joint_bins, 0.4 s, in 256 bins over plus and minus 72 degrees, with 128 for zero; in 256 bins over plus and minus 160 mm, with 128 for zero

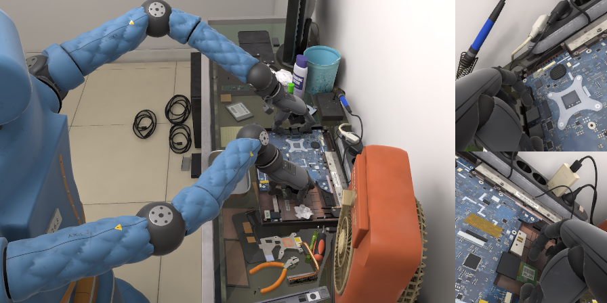R joints 92 -16 -84 41 44 -75 72, 680 105 9, -3 1 -100, 99 -17 -3, 19, tips 18 22 108, 26 71 109, 6 44 74, -13 40 66. L joints -60 143 44 74 81 -35 57, 724 344 14, 0 0 -100, -99 -15 0, 27, tips 17 -17 108, 27 -75 109, 6 -44 75, -13 -40 66. Torso joints 230. Camera 500 -556 823, 3 71 -70, 100 -4 0

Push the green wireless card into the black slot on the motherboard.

128 129 128 130 128 127 128 50 128 128 128 128 128 128 128 128 128 128 128 128 128 128 128 128 129 128 127 70 128 128 128 128 128 128 128 128 128 128 128 128 128
